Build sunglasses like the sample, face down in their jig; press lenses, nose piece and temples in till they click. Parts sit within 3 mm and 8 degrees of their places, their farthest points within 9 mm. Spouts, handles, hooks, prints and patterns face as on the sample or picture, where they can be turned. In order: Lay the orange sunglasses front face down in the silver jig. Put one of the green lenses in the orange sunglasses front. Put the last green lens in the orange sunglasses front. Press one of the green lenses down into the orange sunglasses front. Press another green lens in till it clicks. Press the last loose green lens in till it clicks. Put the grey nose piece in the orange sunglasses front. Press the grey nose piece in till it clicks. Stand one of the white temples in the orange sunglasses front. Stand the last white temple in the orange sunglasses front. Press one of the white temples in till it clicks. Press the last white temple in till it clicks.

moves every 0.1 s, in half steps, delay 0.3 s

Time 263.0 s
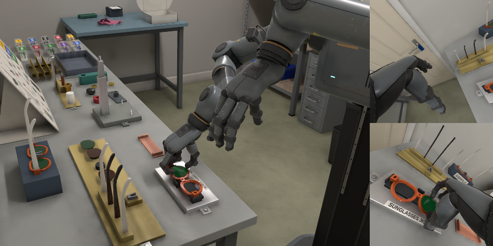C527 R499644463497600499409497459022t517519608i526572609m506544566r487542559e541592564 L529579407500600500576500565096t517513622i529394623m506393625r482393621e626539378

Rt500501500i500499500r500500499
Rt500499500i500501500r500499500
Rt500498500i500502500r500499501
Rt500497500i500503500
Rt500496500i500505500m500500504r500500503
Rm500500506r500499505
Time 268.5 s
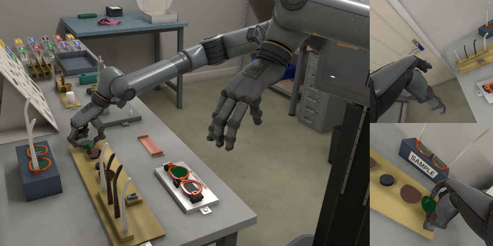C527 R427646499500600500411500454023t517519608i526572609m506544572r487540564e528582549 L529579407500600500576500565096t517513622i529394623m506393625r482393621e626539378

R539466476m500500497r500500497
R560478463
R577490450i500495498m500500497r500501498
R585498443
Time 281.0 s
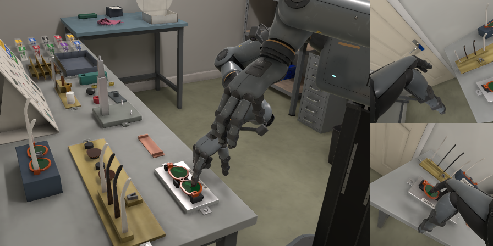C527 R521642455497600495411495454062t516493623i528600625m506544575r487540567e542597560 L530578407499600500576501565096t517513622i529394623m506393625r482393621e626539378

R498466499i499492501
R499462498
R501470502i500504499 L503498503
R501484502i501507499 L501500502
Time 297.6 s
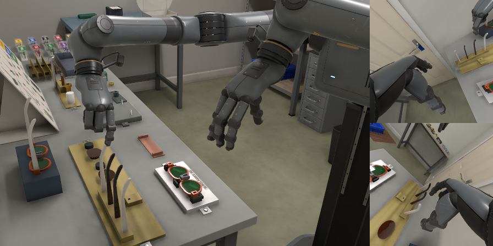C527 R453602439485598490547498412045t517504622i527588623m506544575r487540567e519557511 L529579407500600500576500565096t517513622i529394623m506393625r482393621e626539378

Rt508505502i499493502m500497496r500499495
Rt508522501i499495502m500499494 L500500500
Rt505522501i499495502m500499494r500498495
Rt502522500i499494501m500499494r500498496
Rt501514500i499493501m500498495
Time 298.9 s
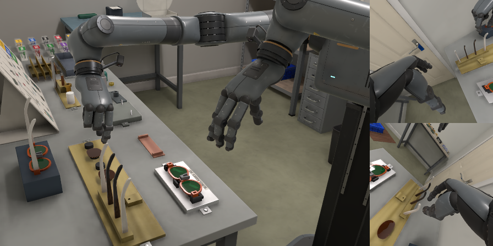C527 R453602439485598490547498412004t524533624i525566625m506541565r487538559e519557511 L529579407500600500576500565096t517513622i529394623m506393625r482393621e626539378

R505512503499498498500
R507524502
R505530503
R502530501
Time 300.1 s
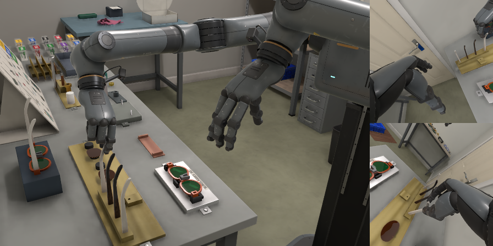C527 R454611439486599490548498412003t524532624i525562625m506541565r487538559e519561512 L529579407500600500576500565096t517513622i529394623m506393625r482393621e626539378

R500500500i499489496
Rt501507499i499489496
Rt501511497i499489495
Rt502516496i499489495
Rt502520493i499489494
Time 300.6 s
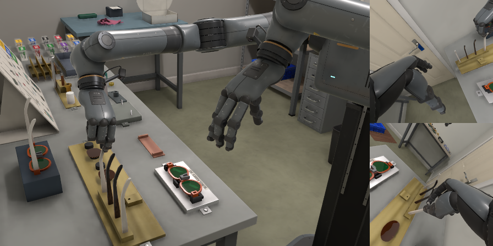C527 R454611439486599490548498412000t524536624i524555623m506541565r487538559e519561512 L529579407500600500576500565096t517513622i529394623m506393625r482393621e626539378

Rt502523491i499489495
hold
hold
R500488500
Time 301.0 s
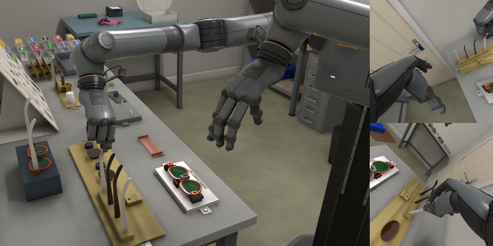C527 R454611439486599490548498412000t525539624i524556623m506541565r487538559e519561512 L529579407500600500576500565096t517513622i529394623m506393625r482393621e626539378

R502476501e497484509
R514470506
R532472516
R553474532
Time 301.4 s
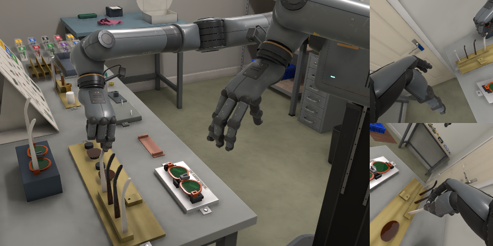C527 R454609439486599490548498412000t525541624i524557624m506541565r487538559e519560513 L529579406500600500576500565096t517513622i529394623m506393625r482393621e626539378

R571474543
R581482553
R585492560e526478615
R583498563e531468605
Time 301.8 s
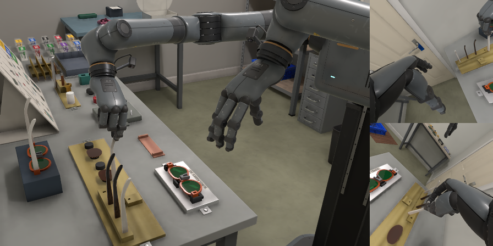C527 R464603445485598490548498412000t525541624i524557624m506541565r487538559e519559533 L529579406500600501576500565096t517513622i529394623m506393625r482393621e626539378

R583500563e539462595
R578500560e544456583
R573500556
R556502542
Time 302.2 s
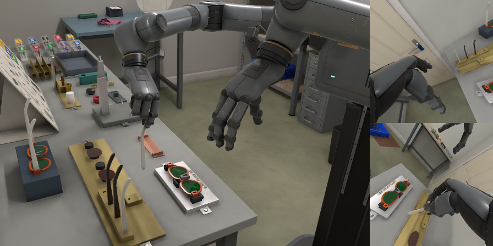C527 R480602457485598490548498412000t525541624i524557624m506541565r487538559e523554551 L529579407500600501576500565096t517513622i529394623m506393625r482393621e626539378

R535506527
R517510514
R504510505
R500508500
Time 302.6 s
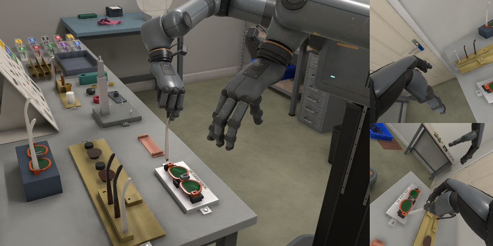C527 R495603469485598490548498412000t525541624i524557624m506541565r487538559e533544568 L529579407500600500576500565096t517513622i529394623m506393625r482393621e626539378

hold
R500500500
hold
hold
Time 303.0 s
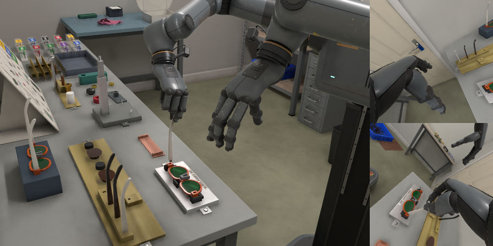C527 R495605469486598490548498412000t525541624i524557624m506541565r487538559e534544568 L529579407500600500576500565096t517513622i529394623m506393625r482393621e626539378

R499500502498498501500
R498502507496498501500
R497502505
R499502502
R500502500500498500500
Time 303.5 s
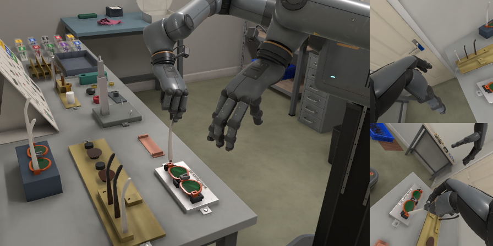C527 R495605470485598489548497413000t525541624i524557624m506541565r487538559e534543569 L529579406500600500576500565096t517513622i529394623m506393625r482393621e626539378

hold
hold
hold
R500502500
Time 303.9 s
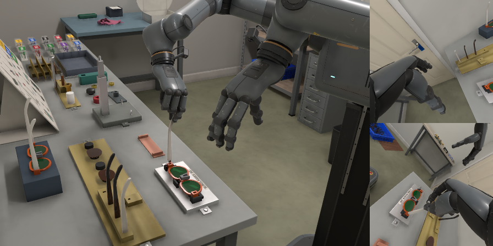C527 R495605470486598488549497413000t525541624i524557624m506541565r487538559e534544568 L529579406500600500576500565096t517513622i529394623m506393625r482393621e626539378

R502504499
R502508499
R500508500
R500508500
R500508500
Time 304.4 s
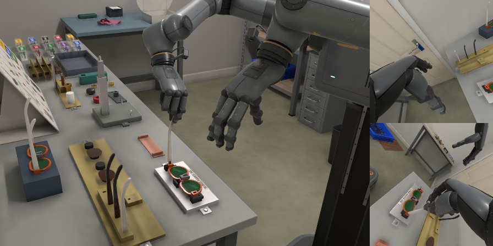C527 R495606470486598488549497413000t525541624i524557624m506541565r487538559e534544568 L529579407500600500576500565096t517513622i529394623m506393625r482393621e626539378

hold
hold
hold
Rt501507496i499488495
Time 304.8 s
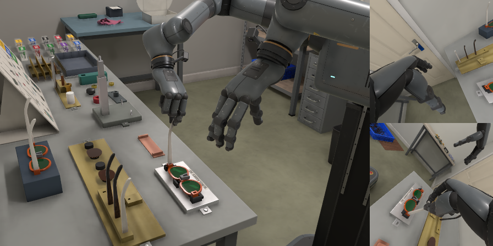C527 R495608470486598488549497413000t525541624i524557624m506541565r487538559e534545568 L529579407500600500576500565096t517513622i529394623m506393625r482393621e626539378

hold
hold
Rt501510496i499490496
Rt501510496
hold
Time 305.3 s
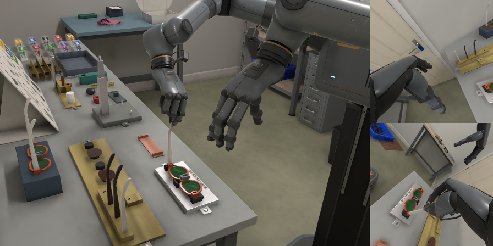C527 R495608470486598488549497413000t525538623i524555623m506541565r487538559e534545568 L529579407500600500576500565096t517513622i529394623m506393625r482393621e626539378

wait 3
R500506500
R500512500
R500516500
R500518500
R498520501
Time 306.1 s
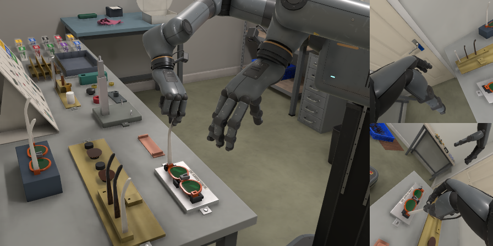C527 R495608470485598488549497413000t525538623i524555623m506541565r487538559e534545568 L529579407500600500576500565096t517513622i529394623m506393625r482393621e626539378

R498520501
R498512499
hold
hold
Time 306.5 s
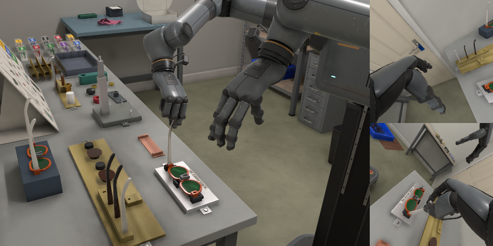C527 R495610470485598488549497413000t525538623i524555623m506541565r487538559e533546568 L529579407499600500576500565096t517513622i529394623m506393625r482393621e626539378

R501508502
hold
R500504500
R502502499
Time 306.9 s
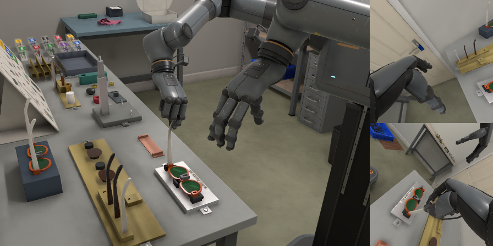C527 R495610469485598488549497413000t525539622i524555623m506541565r487538559e533546568 L529579407499600500576500565096t517513622i529394623m506393625r482393621e626539378

R502500499
hold
R500500500
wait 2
Rt500495500i500506500
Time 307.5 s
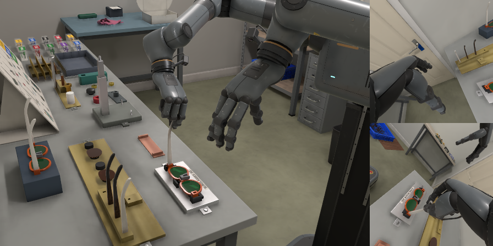C527 R495610469486598488549497413000t525538623i524555623m506541565r487538559e533546568 L529579407500600500576500565096t517513622i529394623m506393625r482393621e626539378

Rt500493500
Rt501492500
Rt500496500i500506500
Rt500500501i500502501
hold
Ri500498501
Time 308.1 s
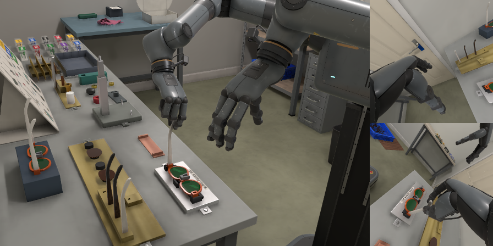C527 R495610469486598488549497413002t525532623i525560623m506541565r487538559e533546568 L529579407500600500576500565096t517513622i529394623m506393625r482393621e626539378

Ri500499501
hold
hold
R500482500
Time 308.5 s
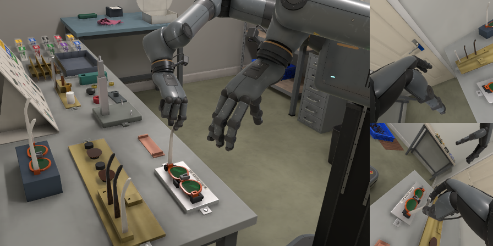C527 R495610469486598488549497413002t525532623i525562624m506541565r487538559e533546568 L529579407500600500576500565096t517513622i529394623m506393625r482393621e626539378

R499462498
R497450490
R493452475
R482472445
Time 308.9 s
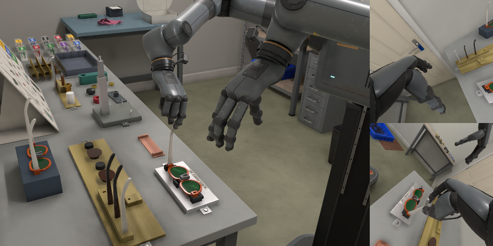C527 R494607469486598488549497413002t525532624i525562625m506541565r487538559e534545568 L529579407500600500576500565096t517513622i529394623m506393625r482393621e626539378

R471494417e453544435
R465506402502502499500
R463504398
R465504398
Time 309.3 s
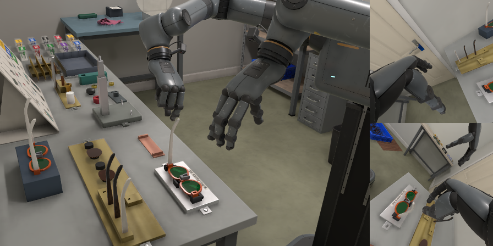C527 R492600461486598488549497413002t525532624i525562625m506541565r487538559e530547564 L529579407499600500576500565096t517513622i529394623m506393625r482393621e626539378

R466504400
R466504400501502502500
R463504398e488508383
R463504396e498498375
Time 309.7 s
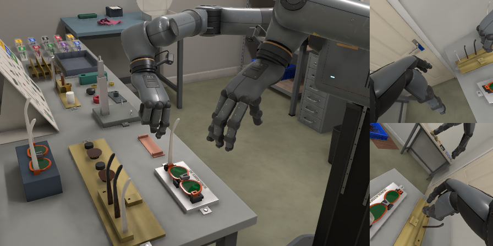C527 R484601439487599489549497413002t525533624i525562625m506541565r487538559e521557544 L529579406500600500576500565096t517513622i529394623m506393625r482393621e626539378

R464502400
R469502415
R476502432499502504500
R483500457
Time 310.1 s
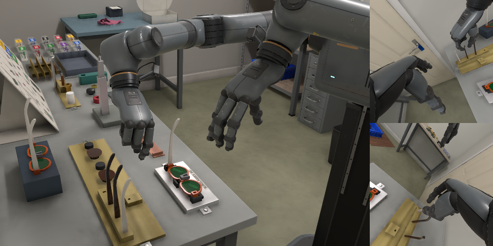C527 R476602414487599490548498412002t525533624i525562625m506541565r487538559e519559511 L529579406500600500576500565096t517513622i529394623m506393625r482393621e626539378

R489500476
R493500490
hold
R498500501500500500500
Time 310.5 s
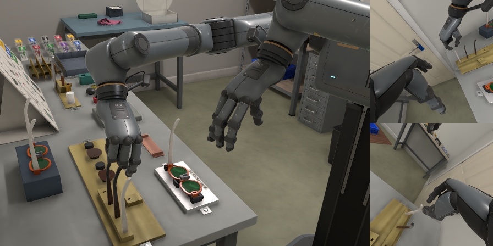C527 R473602404486599491547498412002t525533624i525562625m506541565r487538559e524557495 L529579406500600500576500565096t517513622i529394623m506393625r482393621e626539378

R500500500
hold
hold
R503512503500498500500
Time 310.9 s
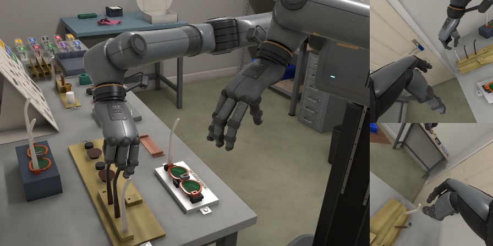C527 R472602403485598490547498412002t525533624i525562625m506541565r487538559e525556492 L529579407500600500576500565096t517513622i529394623m506393625r482393621e626539378

R506524507499496498500
R504528507
R503526503
R502526501
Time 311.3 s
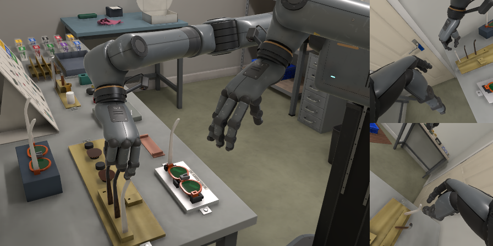C527 R473605404486599490549498413002t525533624i525562625m506541565r487538559e525558492 L529579407500600500576500565096t517513622i529394623m506393625r482393621e626539378

R502522499
R500514500
hold
hold
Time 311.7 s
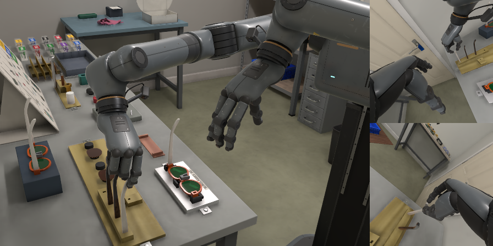C527 R473610404486599490549498413002t525533624i525562625m506541565r487538559e525560493 L529579407500600500576500565096t517513622i529394623m506393625r482393621e626539378

hold
Rt500509499i499489496
hold
Ri499490497
Rt500507499i499491497
Rt500511498
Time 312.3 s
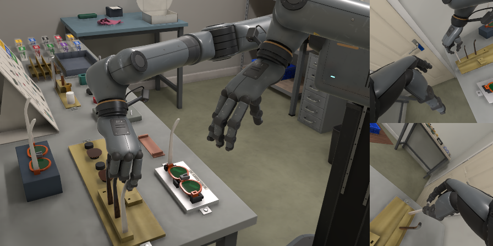C527 R473611404486599490549498413000t525536623i524556623m506541565r487538559e525561493 L529579407500600500576500565096t517513622i529394623m506393625r482393621e626539378

Rt500515496i499490496
Rt500518495i499489495
Rt501520492
Rt502520492
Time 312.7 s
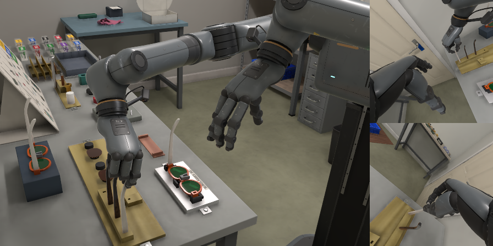C527 R473611404486599490549498413000t525538624i524555623m506541565r487538559e525561493 L529579407500600500576500565096t517513622i529394623m506393625r482393621e626539378

hold
hold
R500488500
R502476501
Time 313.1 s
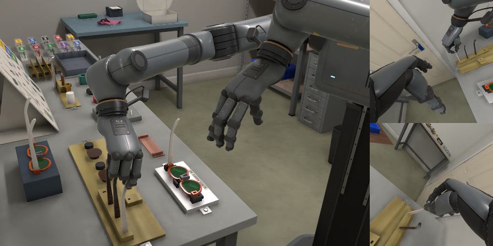C527 R473611404486599490549498413000t524541624i524557624m506541565r487538559e525561493 L529579407500600500576500565096t517513622i529394623m506393625r482393621e626539378

R515470508
R530472518e474496566
R551476531
R566476541
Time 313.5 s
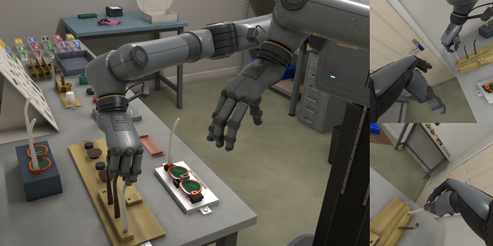C527 R474607405486599490549498413000t524541624i524557624m506541565r487538559e524560496 L529579406500600501576500565096t517513622i529394623m506393625r482393621e626539378

R575484555
R580490564
R581498568499502498500
R577498569e508486596
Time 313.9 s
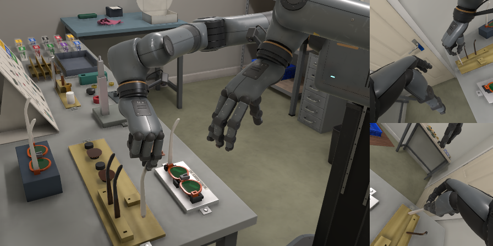C527 R487602414485598490549498413000t524541624i524557624m506541565r487538559e518560518 L529579407500600501576500565096t517513622i529394623m506393625r482393621e626539378

R572498566e512478588
R569500563500500500500
R554504549
R534502530
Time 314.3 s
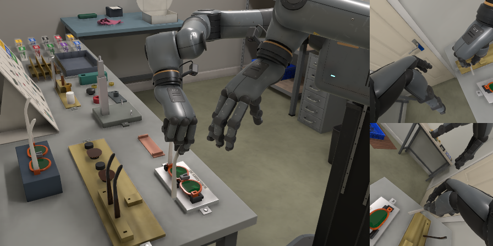C527 R503602429485598489548498412000t524541624i524557624m506541565r487538559e520557539 L529579407499600500576500565096t517513622i529394623m506393625r482393621e626539378

R517510516501500498500
R506510505
R500508500
hold
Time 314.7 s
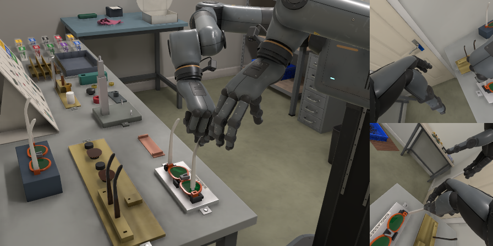C527 R512603436485598490548498412000t524541624i524557624m506541565r487538559e522555548 L529579407499600500576500565096t517513622i529394623m506393625r482393621e626539378

hold
hold
hold
R501502504498500501500
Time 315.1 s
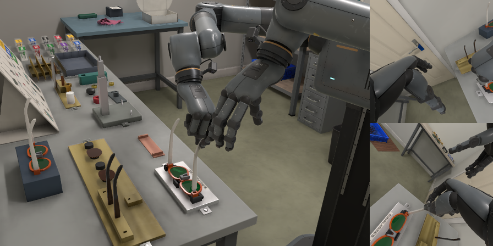C527 R512604437486599490547498412000t524541624i524557624m506541565r487538559e522555549 L529579406500600500576500565096t517513622i529394623m506393625r482393621e626539378

R504504507
R504504505
R501502502
hold
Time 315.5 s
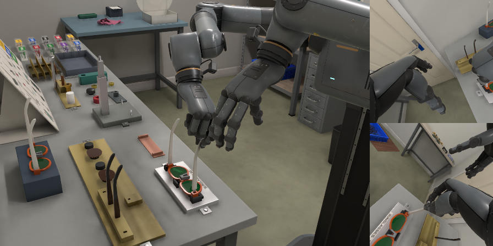C527 R512605437485598490548498412000t524541624i524557624m506541565r487538559e523555550 L529579406500600500576500565096t517513622i529394623m506393625r482393621e626539378

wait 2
R500502500
R500504500
R501506502
R501508502
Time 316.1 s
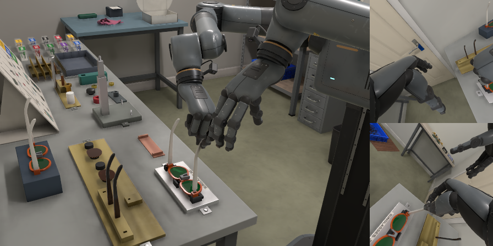C527 R512605437485598490547498412000t524541624i524557624m506541565r487538559e523555550 L529579406500600500576500565096t517513622i529394623m506393625r482393621e626539378

R500510500
R500510500
hold
hold
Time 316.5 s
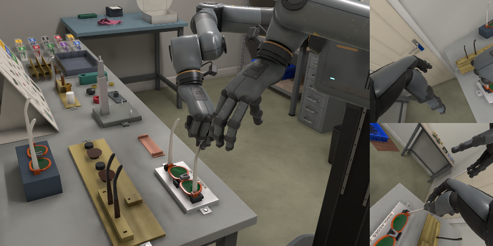C527 R512607438486598490547498412000t524541624i524557624m506541565r487538559e523556550 L529579407500600500576500565096t517513622i529394623m506393625r482393621e626539378

Rt501491500i500503499
Rt505486501i501506500
Rt508486500
Rt504483500i501506499
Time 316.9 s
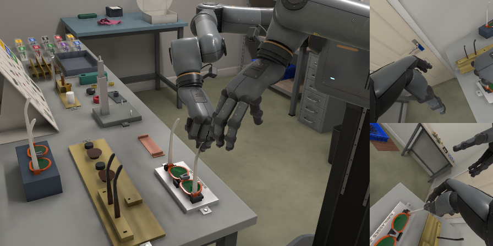C527 R512607438486598490547498412000t525540624i524558624m506541565r487538559e523556550 L529579407500600500576500565096t517513622i529394623m506393625r482393621e626539378

Rt498485500i501507500
Rt495490500i501509501
Rt495496500i501511502
hold
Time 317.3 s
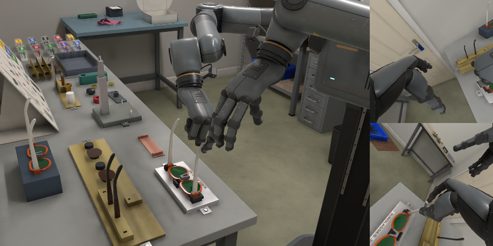C527 R512608438486598490547498412015t530521624i525565623m506541565r487538559e523556550 L529579407500600500576500565096t517513622i529394623m506393625r482393621e626539378

hold
R500486500i500501500
R500472500
R500464500
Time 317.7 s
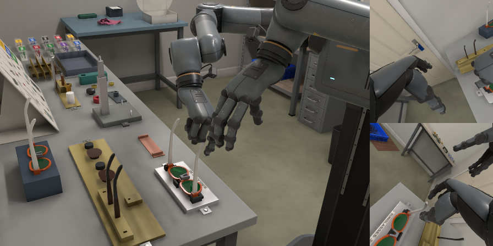C527 R512608438486598490547498412025t525517624i526576625m506541565r487538559e523556550 L529579407500600500576500565096t517513622i529394623m506393625r482393621e626539378

R501462498
R499472496
R498486494
R498494494502500499500
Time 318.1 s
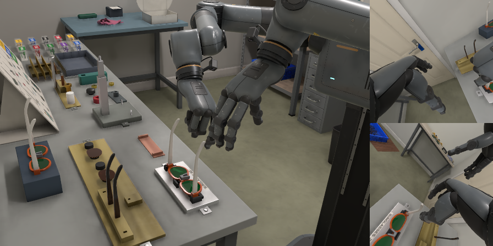C527 R512602438485598489547498412025t525517624i526576625m506541565r487538559e523555550 L529579407500600500576500565096t517513622i529394623m506393625r482393621e626539378

hold
hold
R500500500
hold
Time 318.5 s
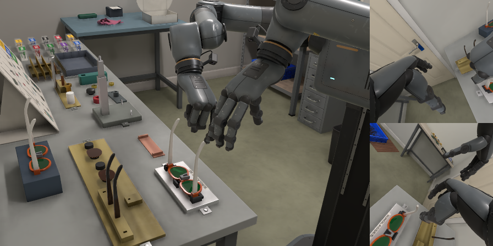C527 R512599437486598490547498412025t525517624i526576625m506541565r487538559e522554549 L529579406500600500576500565096t517513622i529394623m506393625r482393621e626539378

hold
Rt504502500i500504500m500499501
Rt526517496i502520499m500497515r500498507
Rt545540483i504540492m500521551r500504535
Rt541560466i506555478m500576557r497545560
Rt512567456i505545475m500611521r492601535
Rt488550466m500588491r491597507
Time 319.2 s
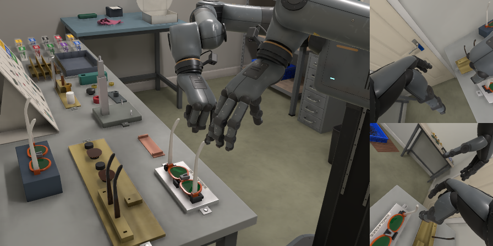C527 R512599437486598490547498412023t533520624i527582625m506539568r487537560e522554549 L529579407500600500576500565096t517513622i529394623m506393625r482393621e626539378

Rt483527483i501510491
Rt493508495i501504495m500510491
Rt496503498m500508492r499509491
R502508499496504499500t496503498m500506494
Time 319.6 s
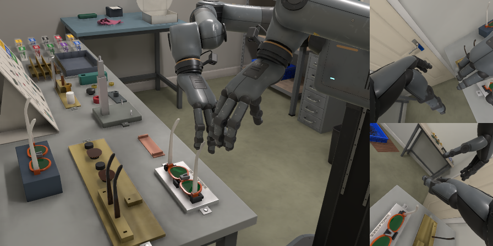C527 R512599437486598490547498412028t566597577i533640600m506643611r480631609e522554549 L529579407500600500576500565096t517513622i529394623m506393625r482393621e626539378

R505520496488510495500i500499500
R507534494481514491500i500499500
R508542491474518489500i500503496
R510546491471520488500
